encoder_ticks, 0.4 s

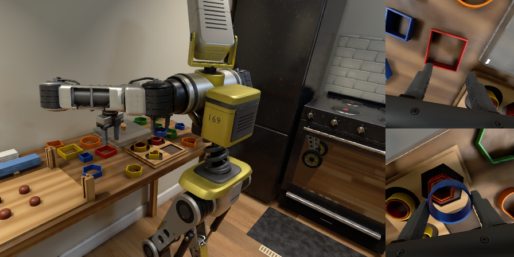R joints 64 31 -77 114 -110 98 -92, 360 -81 81, -1 0 -100, -15 -99 0, 66. L joints 84 41 -100 106 82 -78 80, 416 151 73, 0 0 -100, 23 -97 0, 53. Torso joints 416. Base. Camera -483 687 588, 59 -71 -39, -74 -67 10
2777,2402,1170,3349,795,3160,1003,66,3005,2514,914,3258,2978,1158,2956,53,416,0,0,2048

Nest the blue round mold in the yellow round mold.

2785,2207,1135,3214,761,3162,1091,61,2989,2637,914,3220,2976,1185,2706,53,416,0,0,2048
